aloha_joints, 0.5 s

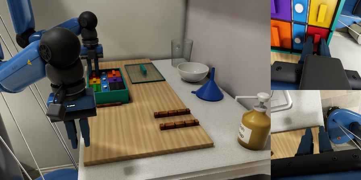R joints 40 -7 125 0 -114 -130, 310 -408 111, 4 -4 -100, -100 0 -4, 17. L joints -26 -8 120 0 -112 -64, 345 87 83, 0 0 -100, -100 0 0, 17. Torso joints 831. Base. Camera 369 -827 445, 16 88 -45, 98 -18 -2
[-0.449, -0.140, 2.099, 0.002, -1.955, -1.121, 0.19, 0.696, -0.131, 2.183, -0.001, -1.998, -2.268, 0.19, 0.831, 0.000, 0.000, 0.000]

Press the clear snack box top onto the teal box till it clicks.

[-0.340, -0.055, 2.110, 0.004, -1.995, -1.230, 0.36, 0.693, -0.128, 2.179, -0.002, -1.998, -2.265, 0.19, 0.831, 0.000, 0.000, 0.000]
